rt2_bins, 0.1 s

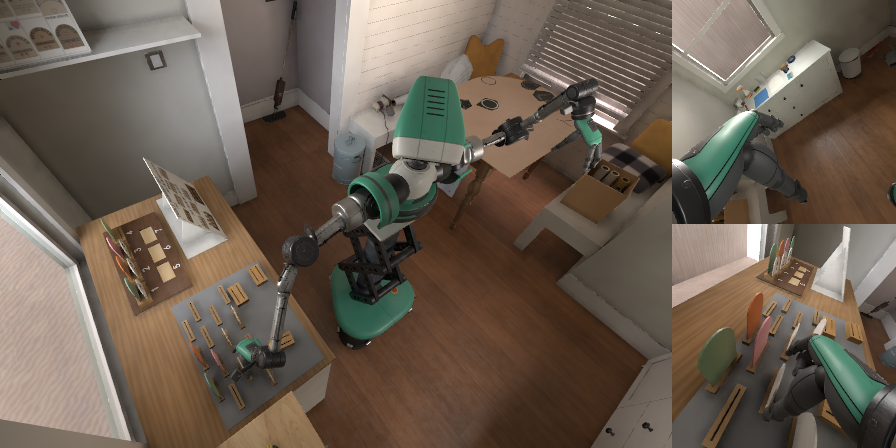R 119 -817 90, 0 -35 -94, -100 1 -1, 62, tips 15 -6 124, 15 99 125, 6 44 74, -10 40 66, -21 39 59. L 343 393 591, 0 0 -100, -100 0 0, 96, tips 15 12 123, 21 -106 124, 4 -106 125, -13 -107 122, -28 -104 102. Base. Camera 505 -794 1268, -46 41 -79, 60 79 6

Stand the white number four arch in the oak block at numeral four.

0 129 128 123 128 128 128 91 128 128 128 128 128 128 128 128 128 128 128 128 128 128 128 128 128 128 128 128 128 0 128 128 128 128 128 128 128 128 128 128 128 128 128 128 128 128 128 128
